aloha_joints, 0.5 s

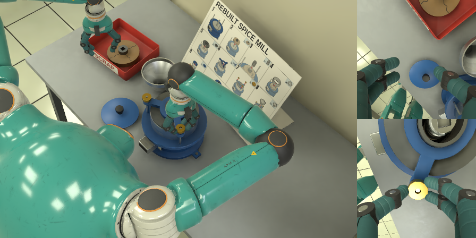R joints 90 45 -68 115 92 -93 110, 365 -55 173, -1 0 -100, 93 -36 -1, 21, tips 0 -19 145, 12 19 146, -12 19 146. L joints 113 82 -106 107 -73 74 -8, 440 318 202, 0 1 -100, 66 -76 0, 49, tips 0 34 145, 12 -32 147, -12 -32 146. Torso joints 480. Base. Camera -293 -529 1382, 46 34 -82, 60 -80 1
[1.973, 1.431, -1.852, 1.861, -1.267, 1.292, -0.138, 0.39, 0.000, 0.034, 0.145, 0.012, -0.032, 0.147, -0.012, -0.032, 0.146, 1.574, 0.779, -1.183, 2.015, 1.600, -1.617, 1.924, 0.16, 0.000, -0.019, 0.145, 0.012, 0.019, 0.146, -0.012, 0.019, 0.146, 0.480, 0.000, 0.000, 0.000]

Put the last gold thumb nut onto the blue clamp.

[1.973, 1.432, -1.851, 1.861, -1.267, 1.292, -0.137, 0.39, 0.000, 0.034, 0.145, 0.012, -0.032, 0.146, -0.012, -0.032, 0.146, 1.577, 0.778, -1.186, 2.013, 1.596, -1.617, 2.841, 0.05, 0.000, -0.006, 0.141, 0.012, 0.010, 0.143, -0.012, 0.011, 0.144, 0.480, 0.000, 0.000, 0.000]
